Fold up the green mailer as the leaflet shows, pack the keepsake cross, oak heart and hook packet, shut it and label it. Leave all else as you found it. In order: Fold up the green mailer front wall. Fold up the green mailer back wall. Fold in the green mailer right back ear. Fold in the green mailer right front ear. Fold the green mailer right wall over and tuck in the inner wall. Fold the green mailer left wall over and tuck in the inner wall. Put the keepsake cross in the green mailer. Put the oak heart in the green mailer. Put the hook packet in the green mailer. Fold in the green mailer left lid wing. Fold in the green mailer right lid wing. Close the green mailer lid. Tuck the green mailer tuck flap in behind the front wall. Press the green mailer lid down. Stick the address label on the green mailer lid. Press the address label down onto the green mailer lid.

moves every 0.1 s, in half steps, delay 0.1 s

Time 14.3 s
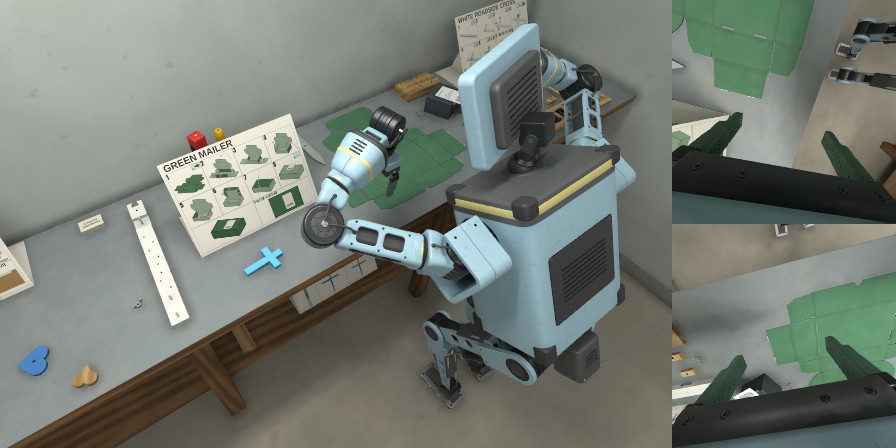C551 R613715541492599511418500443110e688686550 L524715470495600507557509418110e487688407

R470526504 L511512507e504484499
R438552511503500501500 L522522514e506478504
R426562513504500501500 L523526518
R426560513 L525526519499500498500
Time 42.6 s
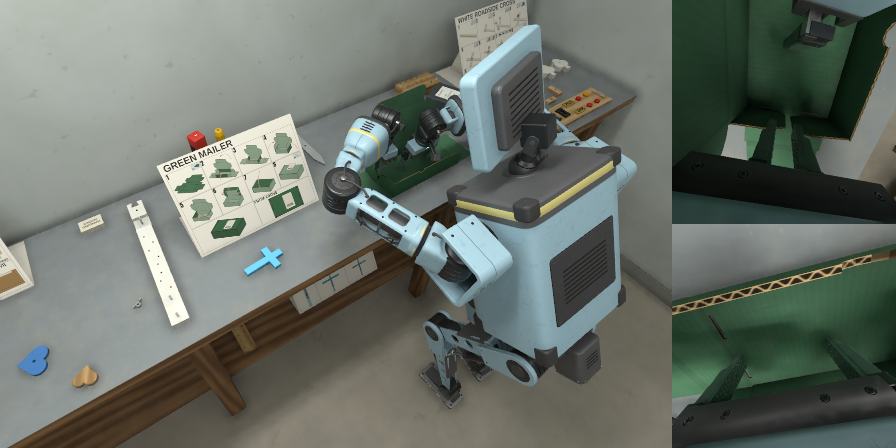C551 R565760537487597519418500443110e645705550 L531745512499600502549502413022e497695443

L492540507
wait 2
R506506517496500495496 L495542504
R514480533493500498476 L494542502
R538464550489500512500 L496542501
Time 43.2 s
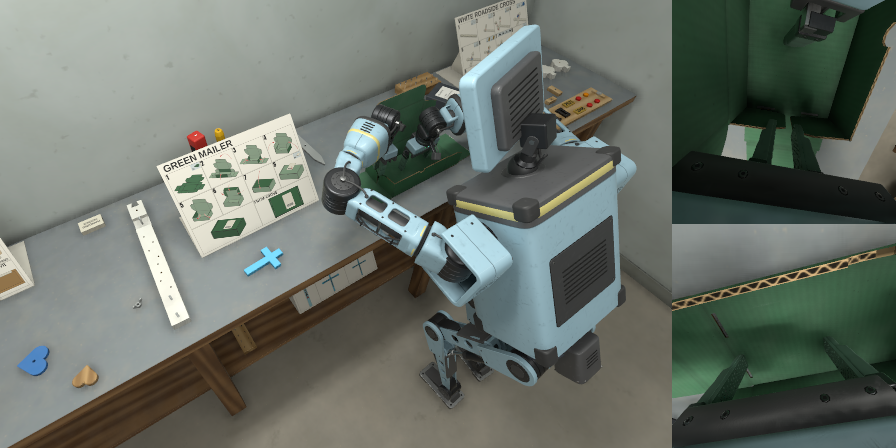C551 R566759538488598517418500443099e645705550 L531745512499600502549502413022e497695442

R564466552485500524471
R581484557481502530500 L496542501
R581494563481502532470
R573500570485500530500
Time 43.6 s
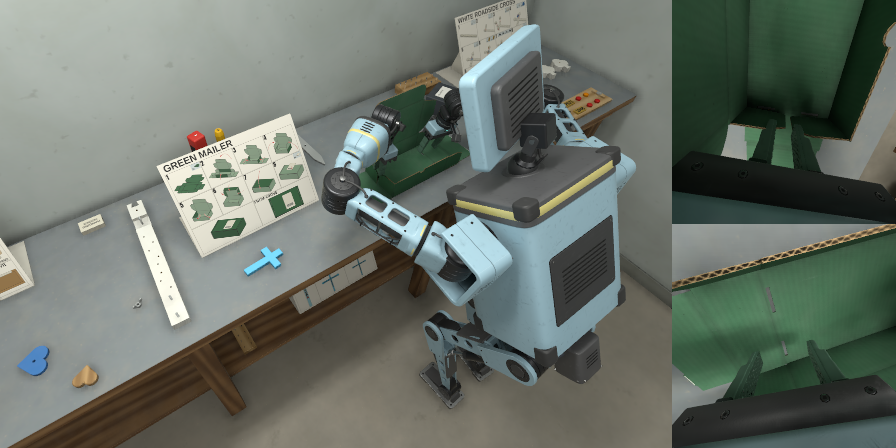C551 R580753550470595506419478445056e668707554 L531745512499600502549503413022e497695442

R561502580486500528471e608520482
R541504589488502525500e573514484
R517504593489502523472
R484508582486500522500
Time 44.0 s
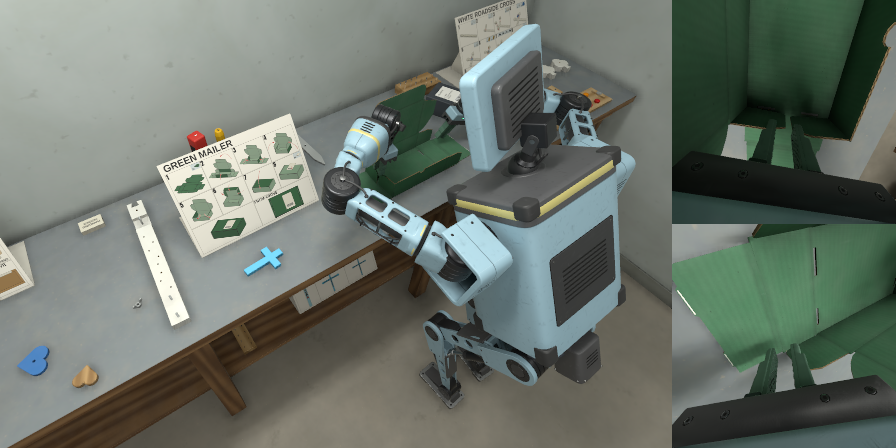C551 R592753567451587497426457449013e692711552 L531745512499600503549503413022e497695442

R457510566484500522500
R438508530483500525500
R437504494482502527500
R459504467484502522500
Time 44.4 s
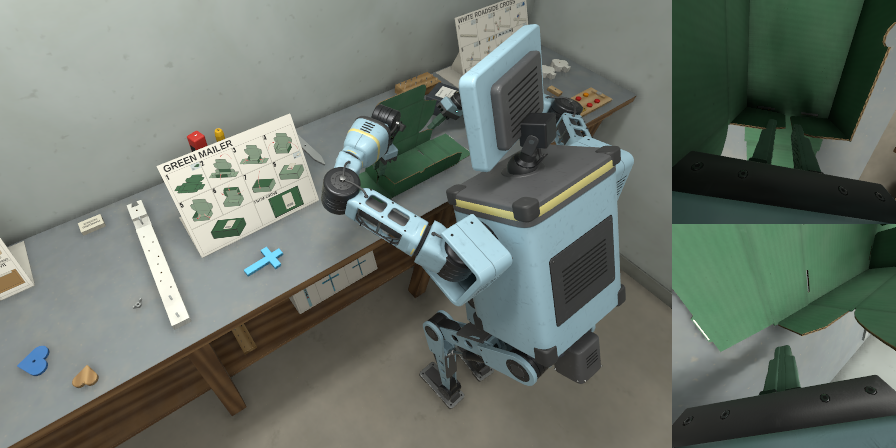C551 R583753576436576487436438455000e688717552 L531745512499600502549503413022e497695442

R489504455490500514500
R508504449496500508500
R513504447
R506504445e531492492
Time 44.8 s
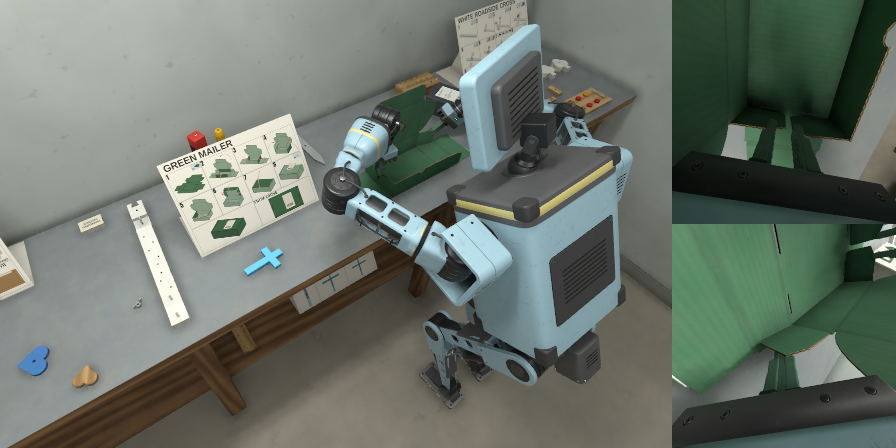C551 R581753566429568483442429460000e691721551 L531745512499600502549503413022e497695442

R495504442500502500500e520490495
R477504445503504501500
R461504448504502499500
R443502463506502498500
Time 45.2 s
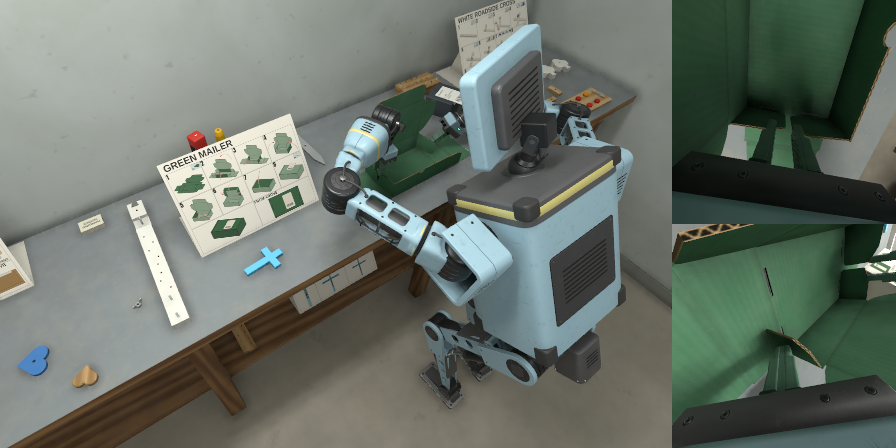C551 R580753553428568486441430460000e695720550 L531745512499600502549503413022e497695442

R432504479508504497500
R428504499506506498500
R435504514506504498500
R458504514
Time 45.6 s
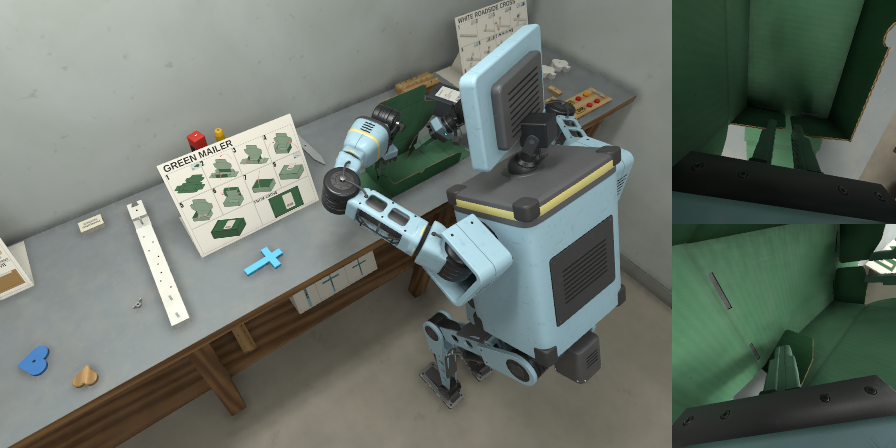C551 R566753550429570492439433458000e683720552 L531745512499600502549503413022e497695442

hold
hold
hold
R527502499499500496500
R558502495499496490500
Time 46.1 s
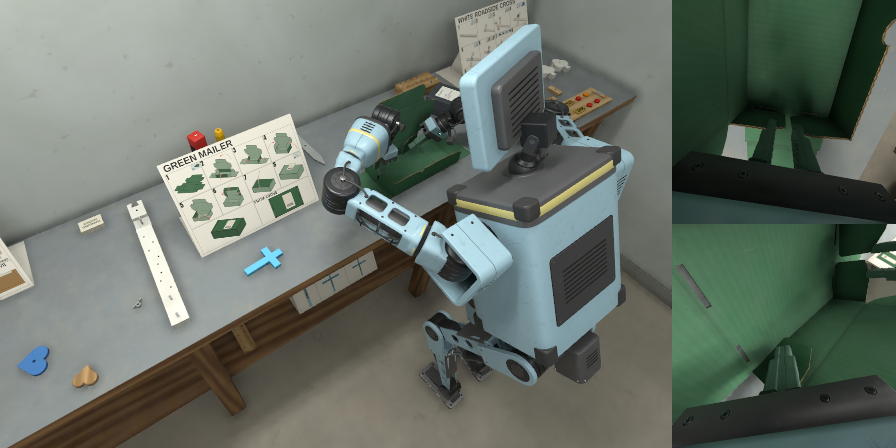C551 R563753550429570492439433457000e678720553 L531745512499600503549503413022e497695442

R580502500501494485500e557476493
R590502509502492480500
R599502517499490477500
R601502516495488474500
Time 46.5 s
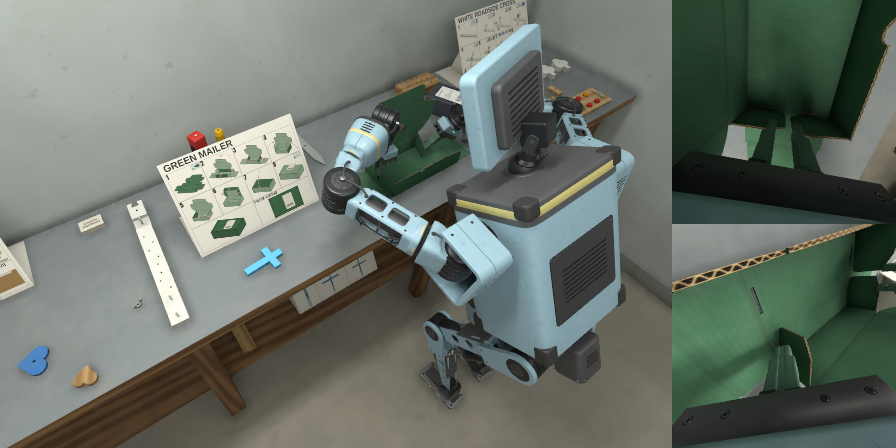C551 R579753550437577490434440454000e690716552 L531745512499600503549503413022e497695442

R603502505497490472500
R604502488498490471500
R598502464498490471500
R587502445498492471500e540478482
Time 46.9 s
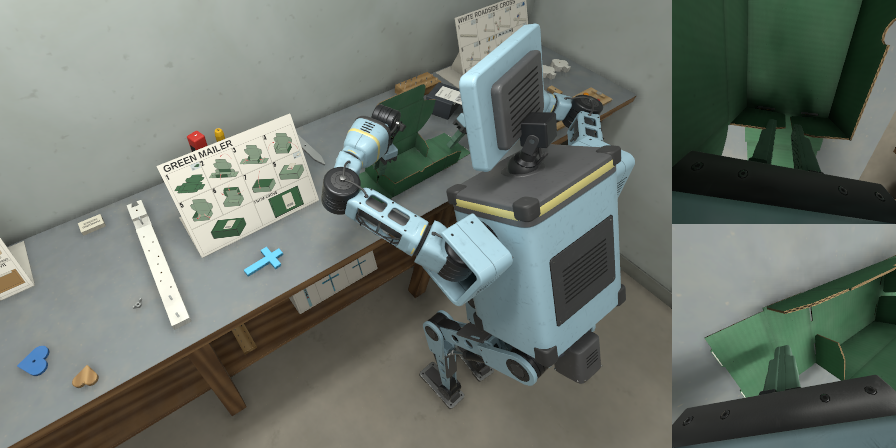C551 R602753550454587485427453450000e703712548 L531745512499600503549503413022e497695442

R563504430497494473500e526482489
R537506424495494479500e506492498
R508506430495494480500e477496512
R479504444497496484500e451494523
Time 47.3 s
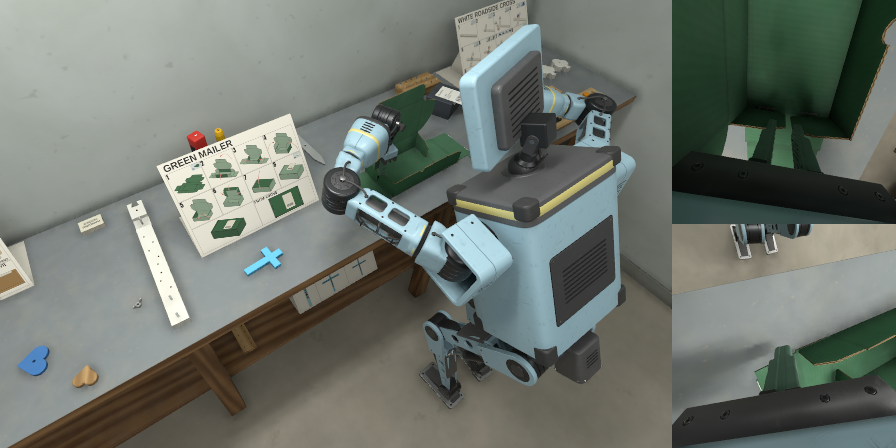C551 R617753536471594483423466447000e709709545 L531745512499600503549503413022e497695442

R451504474495498485500
R437504509495498487500
R436502541497498491500
R441502556496498495500
